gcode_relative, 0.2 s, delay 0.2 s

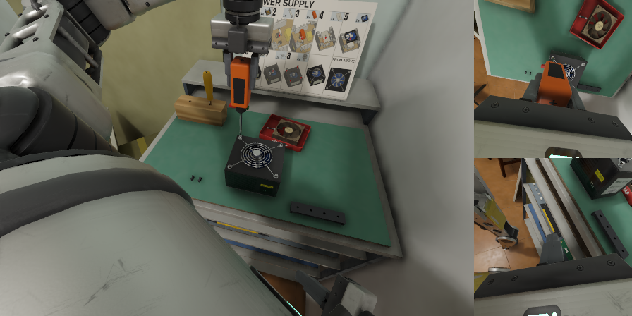R 232 -13 29, 17 76 -63, 86 20 47, 0. L 398 330 282, -1 -1 -100, 48 -88 0, 42. Base. Head 44 51. Camera 95 53 507, 45 44 -78, 69 -72 0

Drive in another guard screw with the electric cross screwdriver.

T1 G91 G1 X0.0 Y0.0 Z0.0 A0.0 B0.0 C0.0 S0.1
T2 G91 G1 X0.2 Y0.0 Z-6.0 A0.0 B0.0 C0.0 S31.8
